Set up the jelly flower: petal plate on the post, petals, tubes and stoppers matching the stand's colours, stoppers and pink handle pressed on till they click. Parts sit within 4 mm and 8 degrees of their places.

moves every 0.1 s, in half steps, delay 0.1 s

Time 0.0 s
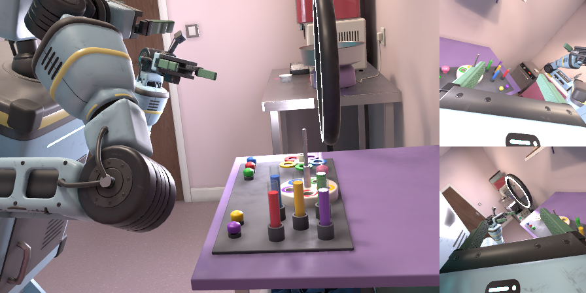C515 R465500494548509587580537452110e466551400 L481538574558510419425466443110e418602614

hold
R504510489496500501500
R509526472489502504500
R515546452479504506500
R520560435471506508500
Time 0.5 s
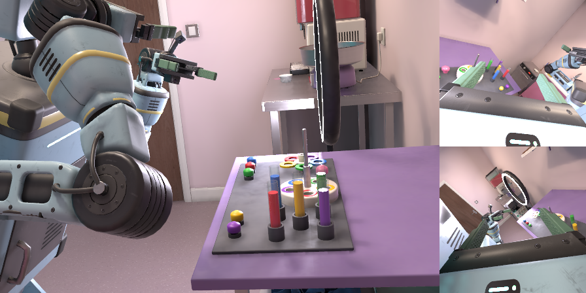C515 R467506488549517585578535448110e463553394 L481538574558510419425466443110e418602614

R522570424469506510500
R524574422467506510500
R524574422465508511500
R523572420465508511500
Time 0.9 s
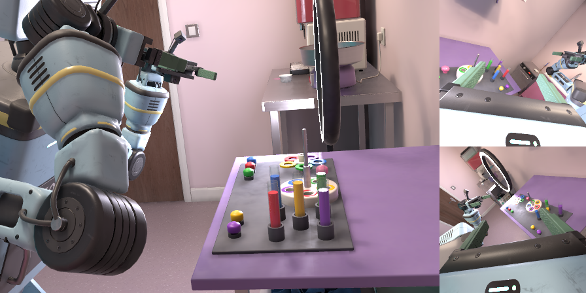C515 R472522471551541576573526437110e455557380 L481538574558510419425466443110e418602614

R523572420465508511500
R523574418465508511500
R523572418465506511500
R523570418465506511500
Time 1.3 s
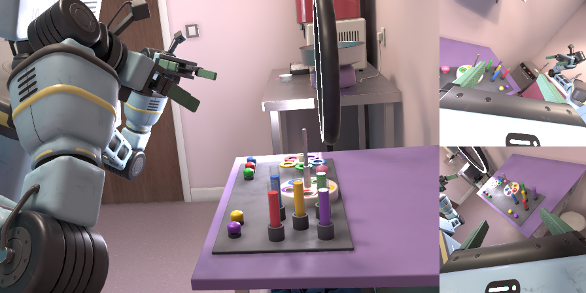C515 R477538454551562560568514428110e445560369 L481538574558510419425466443110e418602614

R520564425469506510500
R518558433471506510500
R514546446477506506500
R511534461485504505500
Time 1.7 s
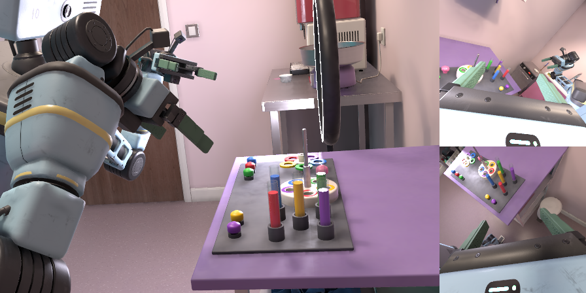C515 R481550439548576543564502423110e438562363 L481538574558510419425466443110e418602614

R508520476491502504500
hold
R500500498
hold
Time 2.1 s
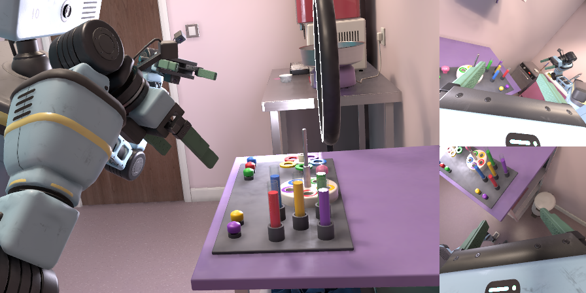C515 R482553436547579539564500423110e437562362 L481538574558510419425466443110e418602614

hold
E510506
E535520
E568539
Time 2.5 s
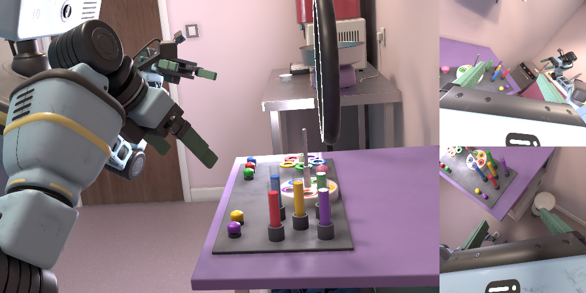C515 R482553436547579539564500423110e437562362 L481538574558510419425466443110e418602614

E598556
E614565
E614565
E593553
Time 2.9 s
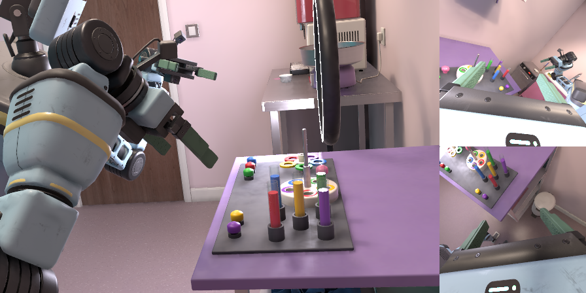C515 R482553436547579539564500423110e437562362 L481538574558510419425466443110e418602614

E560534
hold
hold
hold
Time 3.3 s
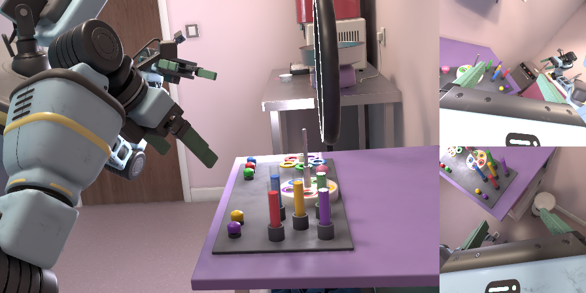C515 R482553436547579539564500423110e437562362 L481538574558510419425466443110e418602614

hold
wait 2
L512516511503500502497
L526534524508502502500
L542552535514504503493
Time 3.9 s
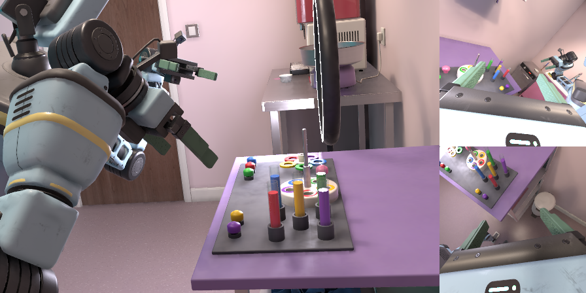C515 R482553436547579539564500423110e437562362 L483540575558512419426466442107e418603614

L554564542518502505486
L560570545519502506500
L564572545522504506493
L566570542524504507500
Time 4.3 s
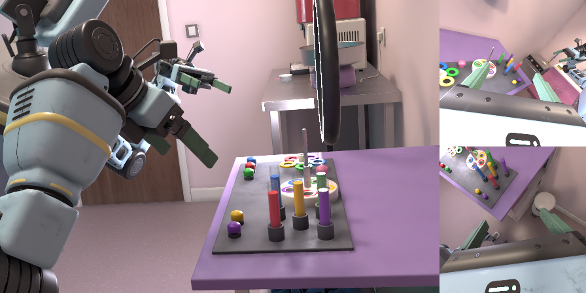C515 R482553436547579539564500423110e437562362 L495554584555524420425471440087e419600616

L567570540524502507492
L568568538524502507500
L572568536524504507490
L576568531526504507500
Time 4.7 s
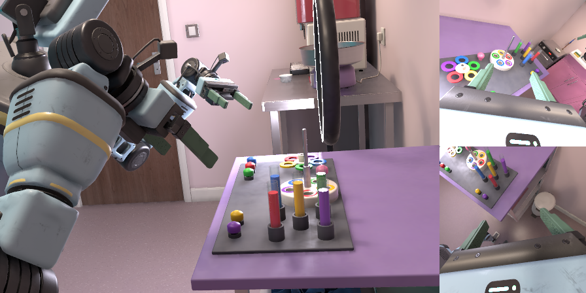C515 R482553436547579539564500423110e437562362 L510569593550541424424479438071e424592621

L578566528528504507490
L579562523530504508500e548446516
L577558518530504508492
L573552513530502508500
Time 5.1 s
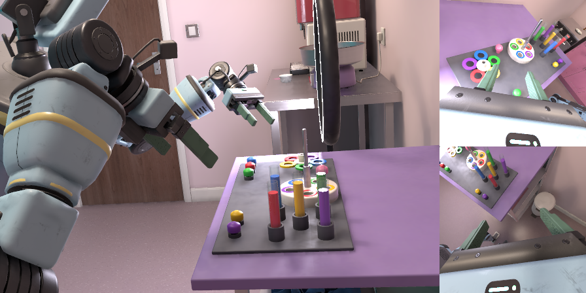C515 R482553436547579539564500423110e437562362 L527584598544559432422487438051e434580624

L566544509528502507500e558462494
L557536505528504507500e563478482
L551530499527504506500
L540520495520502505500
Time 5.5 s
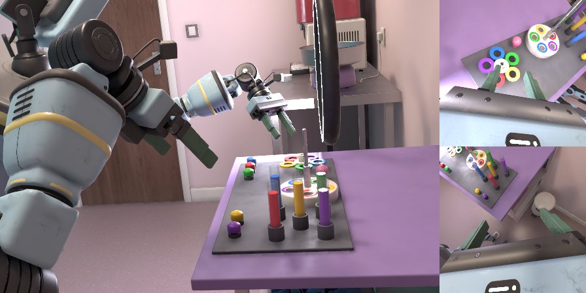C515 R482553436547579539564500423110e437562362 L540594600538575446421496439050e447574621

L526512494514500503500
L514504496508500502500
hold
hold
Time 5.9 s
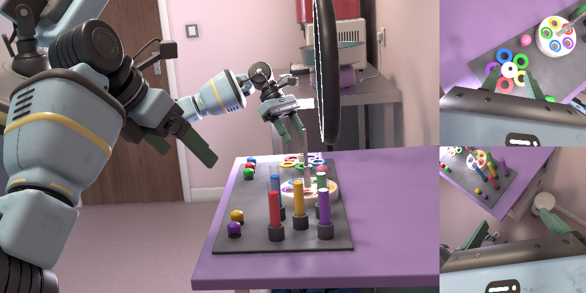C515 R482553436547579539564500423110e437562362 L545596599535580452420500440050e452574619

hold
hold
L508516493502500501494
L515536485502500501487
L516546484
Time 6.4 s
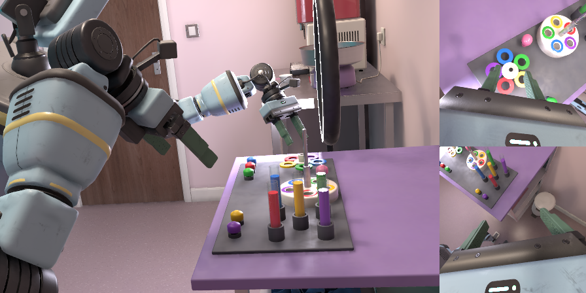C515 R482553436547579539564500423110e437562362 L547599598535581453420500440037e453576617

L511548488500500500496
L506538494
L502526497
L501512498501500498500
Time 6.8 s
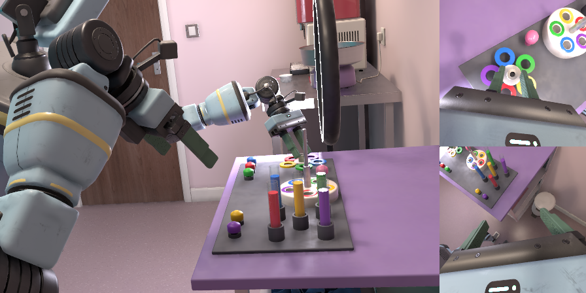C515 R482553436547579539564500423110e437562362 L549608596535581453420500440033e453579616

L500506500
hold
L500498500500500500482
L500498500
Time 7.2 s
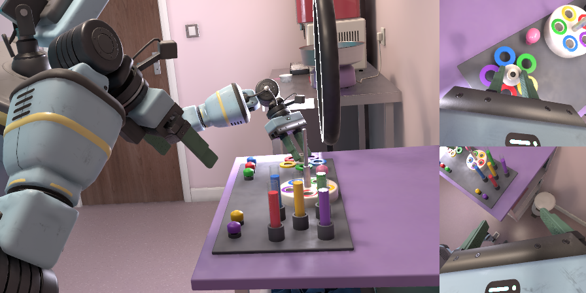C515 R482553436547579539564500423110e437562362 L548608596536581453420500440027e453579616

hold
hold
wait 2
L500482500500496500500
L502464501500490500500
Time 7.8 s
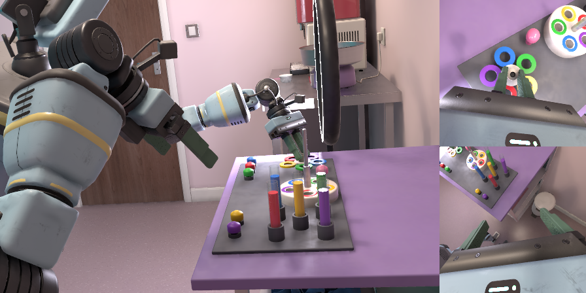C515 R482553436547579539564500423110e437562362 L548608596536581453420500440021e453579616

L503458502500480500500
R500500500 L504460500500470500500
L505464496500464500500
L505464491500464500500
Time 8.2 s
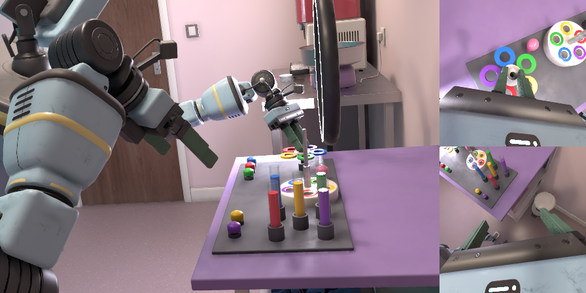C515 R482553436547579539564500423110e437562362 L549599596543581460432500426021e450576619

L505466487500464500500
L507468483500462500500e500498500
L505470482500464500500e507502495
L506470481500464500500
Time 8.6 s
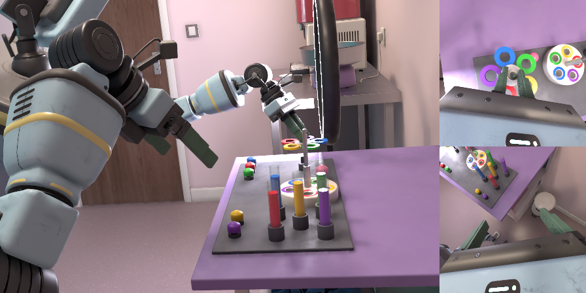C515 R482553436547579539564500423110e437562362 L550592593553581474455501410021e450575619

L507474479500462500500
L506474478500462500500
L506474478500464500500
L507476476500464500500
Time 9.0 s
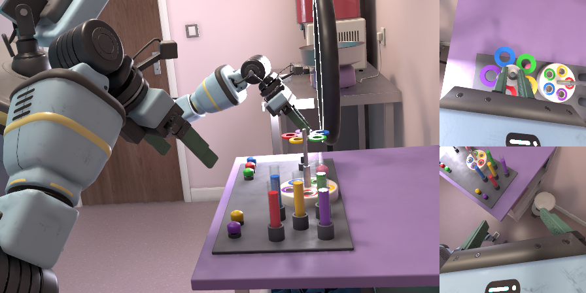C515 R482553436547579539564500423110e437562362 L552586588558581490482501402021e454575617

L505478475500462500500
L503478474500462500500
L503478474500462500500
L504478472500464500500
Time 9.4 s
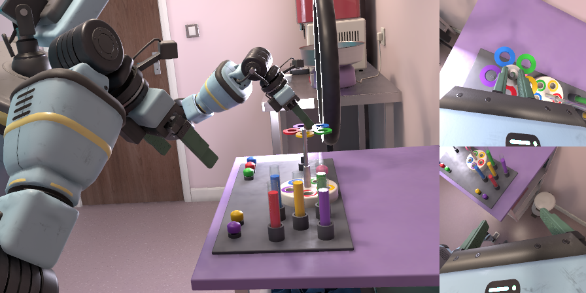C515 R482553436547579539564500423110e437562362 L553581583559580506510500401021e462575610

L504480472499464502500e542488466
L504482472499462502500e538472473
L504482472500462500500e537464475
L502480471500464500500e535464474
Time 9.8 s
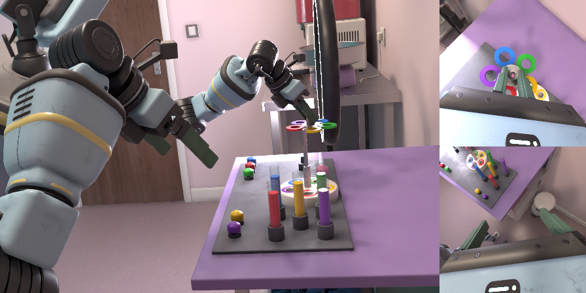C515 R482552436547579539564500423110e437562362 L554576577555581522538500407021e471570604

L501482470500464500500e538462469
L502482469500462500500e537460466
L502484469500462500500e534462464
L502484469500464500500e533458461
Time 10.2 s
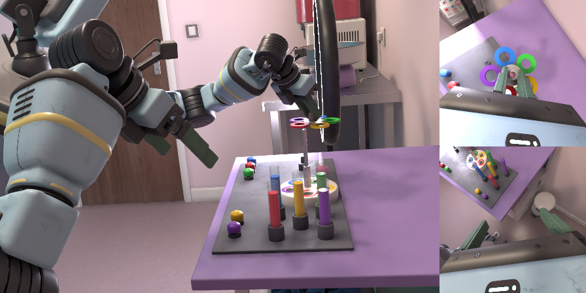C515 R482553436547579539564500423110e437562362 L554573571548581535559500419021e477564599

L502484467500464500500e529446464
L501486466499464502500e526432466
L501486466500464500500e526422462
L501486466500462500500e523424455
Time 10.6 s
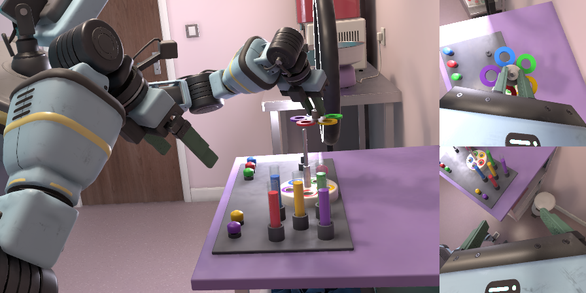C515 R482553436547579539564500423110e437562362 L554569563534581548581500442021e485548589

L501486466500462500500e520434447
L499486465500464500500e519438442
L499492465500464500500e516446438
L499492465500464500500e513456436
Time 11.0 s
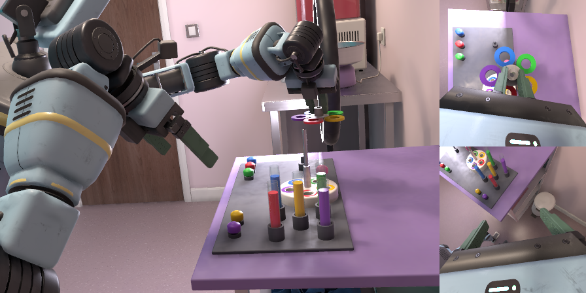C515 R482553436547579539564500423110e437563362 L554566556520580556594500467021e489535576

Re495498497 L501492466500468500500e509464434
L501496469500472500500e507474438
L499498477500478500500e506486453
L500498484500486500500e502492469
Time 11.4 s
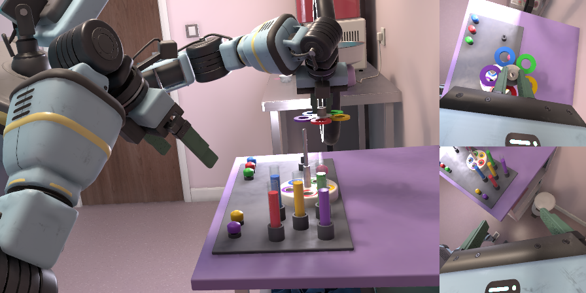C515 R482553436547579539564500423110e437562362 L554565549506580559600500490021e491529563

hold
L499502497500498500500
hold
hold
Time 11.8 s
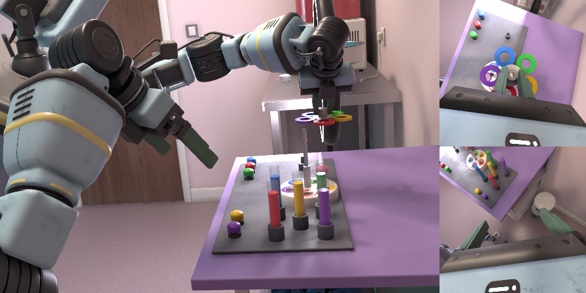C515 R482553436547579539564500423110e437562362 L554565548503580559600500495021e491528561

hold
L482500499e495490518
L463500497e488476534
L452502496e484476541
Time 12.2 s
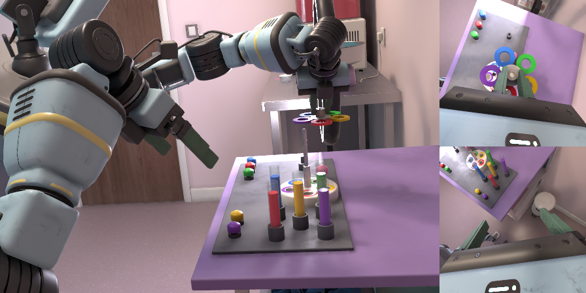C515 R482553436547579539564500423110e437562362 L550565548504580559600500495021e490526565

L454508497e487484536
L467514498500498500500e490492526
L480516498e495494513
L492520498e497498505
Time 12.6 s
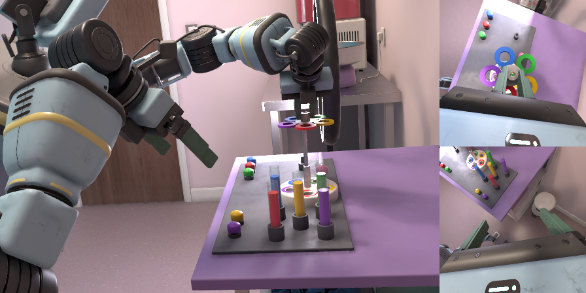C515 R482553436547579539564500423110e437562362 L543568547504580559600499495021e488523571

L498522499500500500500e500500500
L501530498e498498499
L501540498e501498494
L499554497e498496495
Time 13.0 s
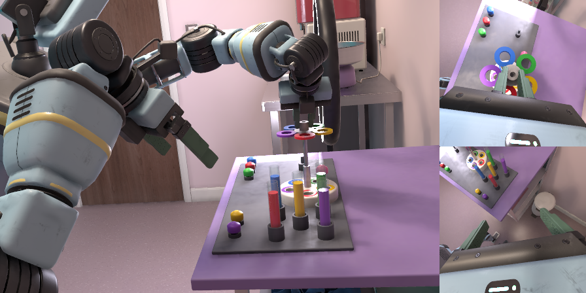C515 R482553436547579539564500423110e437562362 L543574547503580560600499495021e488523570

L499564497e504506493
L501566498e506520497
L501560498
L499548497
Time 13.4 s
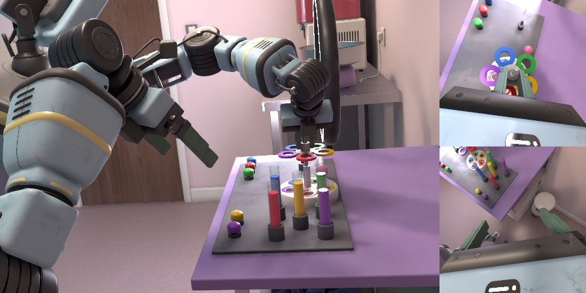C515 R482553436547579539564500423110e437562362 L542588547503580559600499495021e489527569

L501530498
L501516498
hold
hold
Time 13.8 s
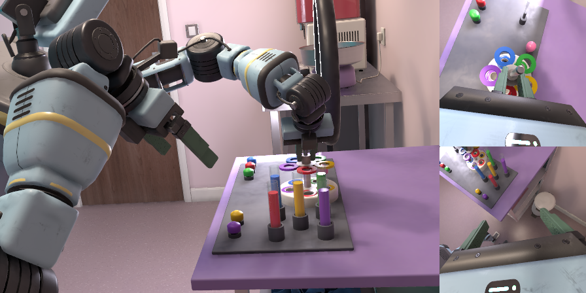C515 R482553436547579539564500423110e437562362 L543593547504580559600499495021e490529569

hold
L499498497500500500510
hold
hold
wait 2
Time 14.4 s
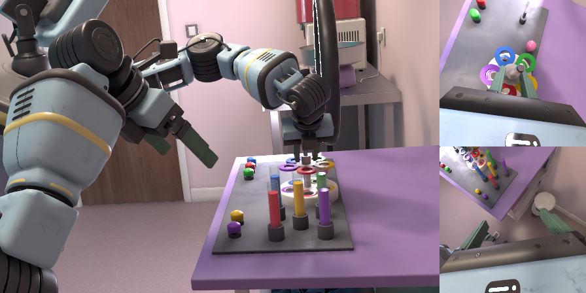C515 R482553436547579539564500423110e437562362 L542593547504580559600499495031e490529569

hold
L502490501500506500500
L502478501500512500503
L499472497500522500500
L498474495500532500500
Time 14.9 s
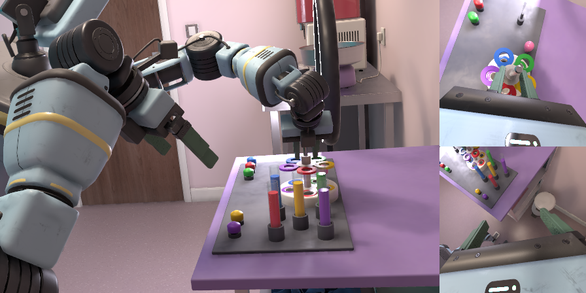C515 R482553436547579539564500423110e437562362 L543589547507580559599499489034e488526571

L499474490498536499500
L498478483498536499503
L497480480500536500500
L498482478500536500500
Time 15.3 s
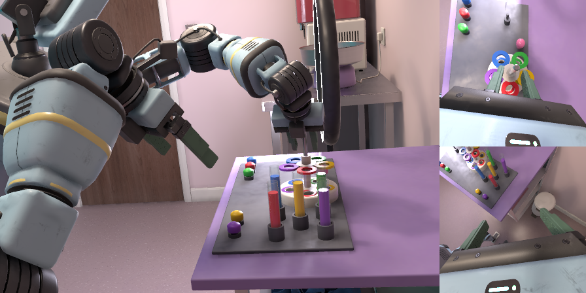C515 R482553436547579539564500423110e437562362 L542584544523581555593499463037e486522576

L499484477500536500500
L500486472500536500504e492484507
L500486472500536500500e492484507
L498488471500534500500e493490508
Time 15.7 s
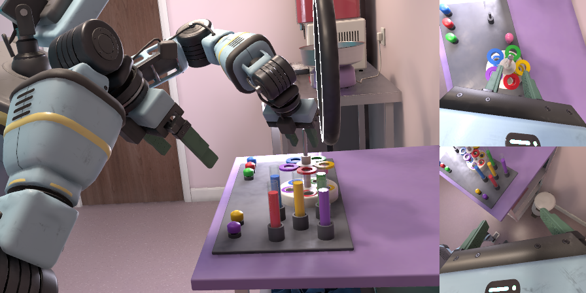C515 R482553436547579539564500423110e437562362 L542581538537580547579499439041e484519578

L501490470500534500500e492490509
L501492469500536500504
L501494470500536500500
L502494469500536500500
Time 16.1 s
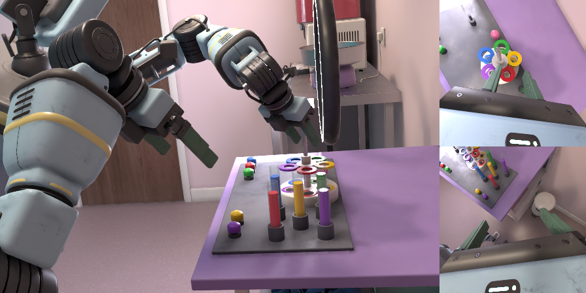C515 R482553436547579539564500423110e436562362 L542579532548580535560500420045e482517580

L502494469500536500500
L502494467498536499500
L502496467498536499500
L504498468500536500500
